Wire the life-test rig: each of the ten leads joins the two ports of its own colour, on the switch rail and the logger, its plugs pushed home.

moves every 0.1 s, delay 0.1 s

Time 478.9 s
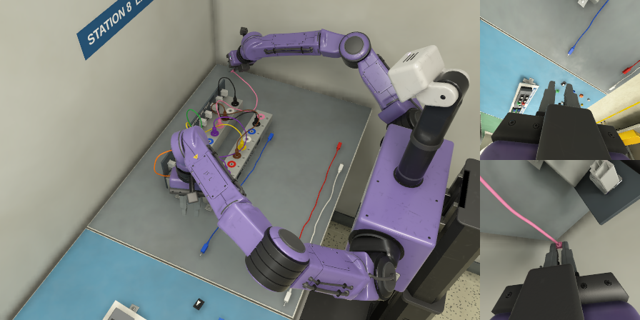C550 R492756581463581546410481462011e589697526 L469733402492598484600507493021e517674339

R509463476480512499500
R511465475480512499500
R513467474480512499500
R514469472480512499500
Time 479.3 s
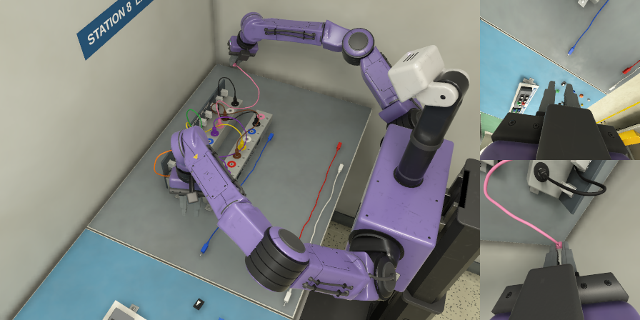C550 R495742572470591529405474482011e590692524 L469733402492598484600507493021e517674339

R516472471480512499500
R518476470480512499500
R520481470480512498500
R522486469479512498500
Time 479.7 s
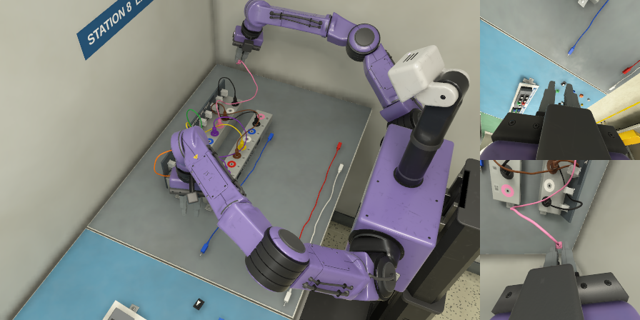C550 R501733562473596511404473502011e593688524 L469733402492598484600507493021e517674339

R523493469479513498500
R524499469480513499500
R524507470480513499500
R524513472480512499500
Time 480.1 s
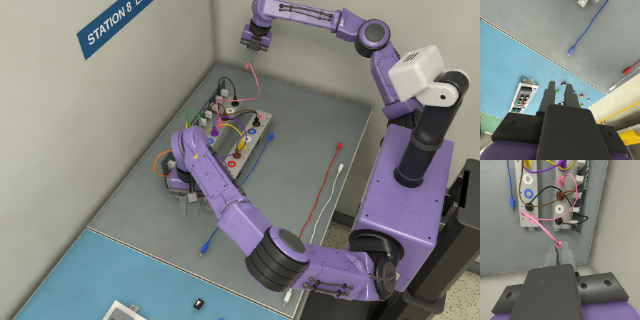C550 R508732552475597494405476519011e598686525 L469733402492598484600507493021e517674339

R522520475479512498500
R520526478480512498500e524517514
R518531482480512498500
R515535485480512499500
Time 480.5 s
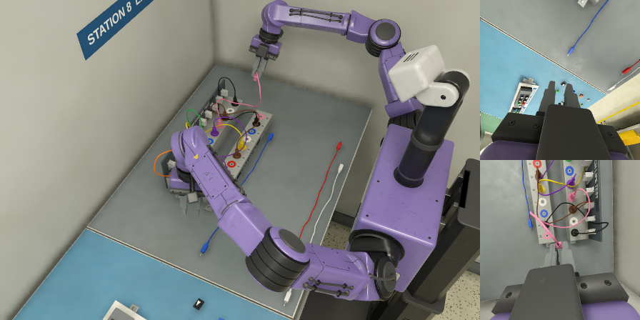C550 R515738544474593475408484537011e608689529 L469733402492598484600507493021e517674339

R513540489480512499500
R510543492482511499500
R508543495485509499500
R505541497488507500500
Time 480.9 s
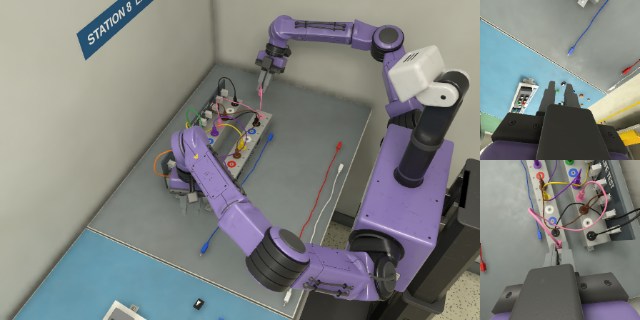C550 R519752540470586458414496552011e614697534 L469732402492598484600507493021e517674339

R504533498
R502523499496503500500
R501512499499501500500
hold
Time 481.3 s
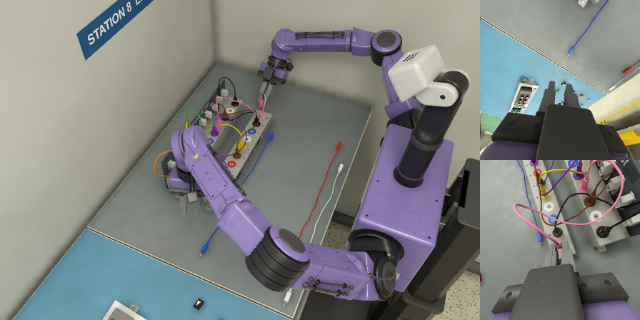C550 R520763539468582452417501556011e615702536 L469732402492598484600507493021e517674339

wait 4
R500500500
hold
hold
R500505500
R500511500500501500500
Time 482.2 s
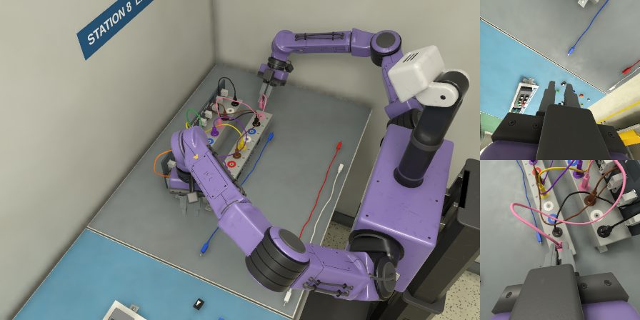C550 R520764539468582452417500556011e615702536 L469733402492598484600507493021e517674339

R500518499
R499521499
R500520500
R500518500
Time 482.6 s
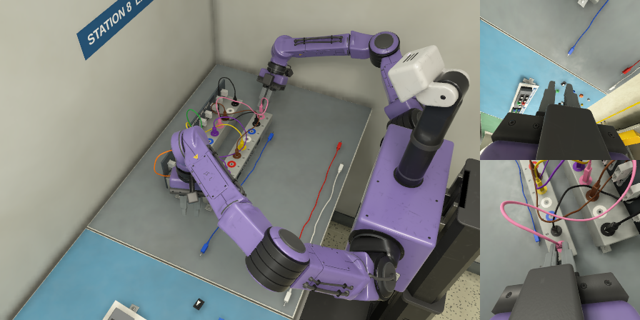C550 R520769539468582453418501557011e614704536 L469733402492598484600507493021e517674339

R500517500
R500517500
R500518500
R500519500
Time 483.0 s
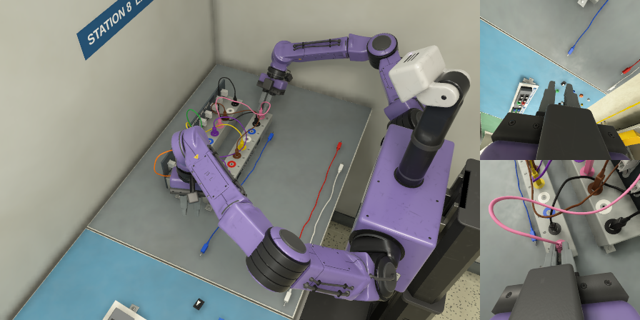C550 R520774539467582453418500557011e613705536 L469732402492598484600507493021e517674339

hold
hold
R500510500
R500506500
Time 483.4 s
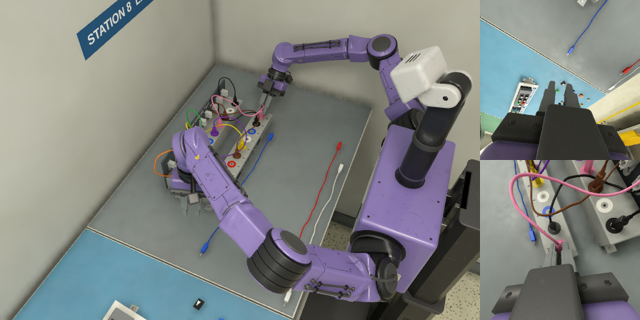C550 R520775539466581452418499557011e613706536 L469732402492598484600507493021e517674339

R500502500
R500499500
R500498500
hold
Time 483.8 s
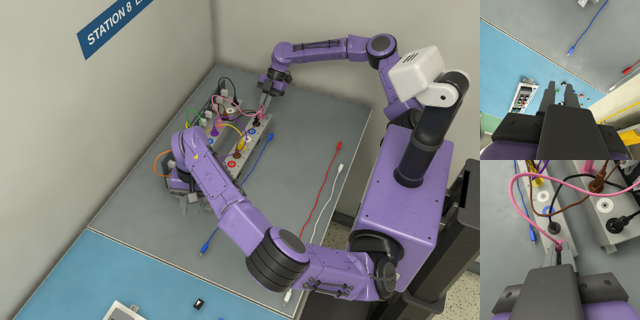C550 R520775539467582452418500557011e613706536 L469733402492598484600507493021e517674339

hold
R500498500500500500510
hold
hold
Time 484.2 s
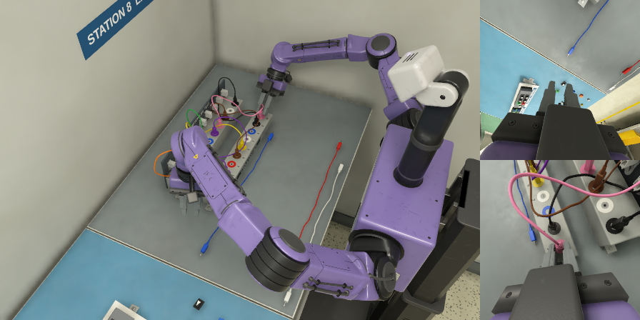C550 R520775539468582453418500557021e613706536 L469732402492598484600507493021e517674339

hold
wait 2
R501495500
R502488501501500500500
R504475502503500499500
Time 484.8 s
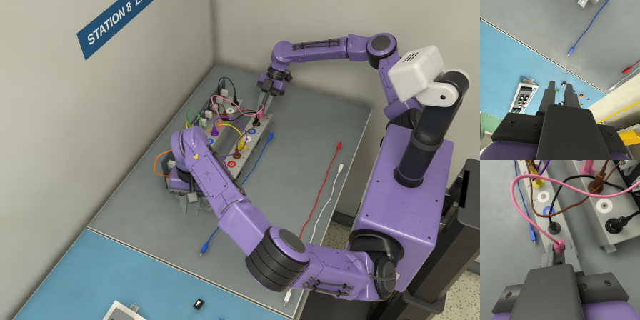C550 R520773539468582453418500557021e614705536 L469733402492598484600507493021e517674339

R505465503505499497500
R506456502509498495500e506482496
R506453500512498493500
R507452496516497491500
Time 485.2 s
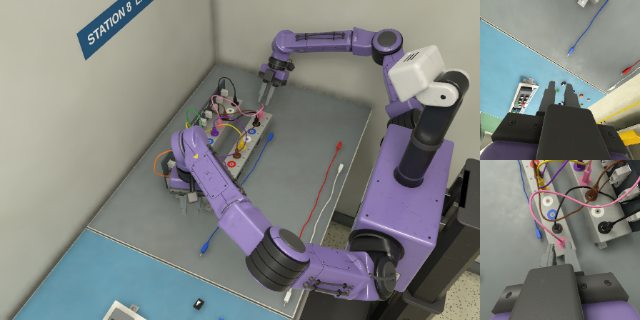C550 R522760540472587460417499556021e616699535 L469732402492598484600507493021e517674339

R508454493518497490500
R509457488519497489500
R509461482519497489500
R509469475519497488500
